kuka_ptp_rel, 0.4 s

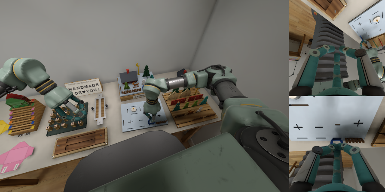R joints 68 42 -93 118 -135 100 -4, 359 -168 71, -16 2 -99, -63 -77 8, 0, tips 0 -6 145, 5 3 146, -9 5 146. L joints 77 45 -75 102 -102 113 -2, 398 159 244, -43 -36 -83, 86 -44 -25, 14, tips 0 15 147, 13 -7 146, -13 -7 147. Torso joints 457. Base. Head -20 52. Camera 97 -25 671, 58 -21 -79, -34 -94 0

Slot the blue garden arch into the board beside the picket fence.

R: PTP_REL {A1 -0.26, A2 -0.87, A3 -0.99, A4 -1.61, A5 0.08, A6 -0.01, A7 -1.41}
R: GRIP(23.0)
